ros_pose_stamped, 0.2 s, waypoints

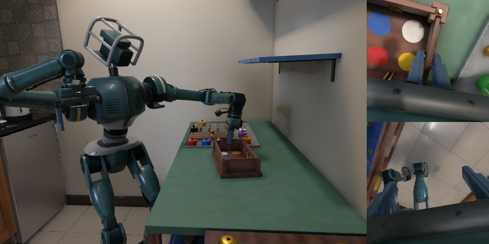R 372 -272 270, 0 0 -100, 0 -100 0, 110. L 416 396 70, -12 -16 -98, -80 60 0, 15. Base. Camera 1240 -488 443, -78 58 -22, 60 80 -5
right_pose: {position: {x: 0.3717, y: -0.2724, z: 0.2700}, orientation: {x: -1.000, y: 0.000, z: 0.000, w: 0.000}}
right_gripper: {position: 0.1100}
left_pose: {position: {x: 0.4157, y: 0.3963, z: 0.0703}, orientation: {x: 0.446, y: -0.889, z: 0.045, w: 0.090}}
left_gripper: {position: 0.0146}
base: {forward: 0.0000, left: 0.0000, turn_left: 0.000}

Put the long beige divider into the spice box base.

right_pose: {position: {x: 0.3715, y: -0.2725, z: 0.2700}, orientation: {x: -1.000, y: 0.000, z: 0.000, w: 0.000}}
left_pose: {position: {x: 0.4130, y: 0.3997, z: 0.0901}, orientation: {x: 0.442, y: -0.891, z: 0.046, w: 0.093}}
base: {forward: -0.0002, left: -0.0001, turn_left: 0.000}
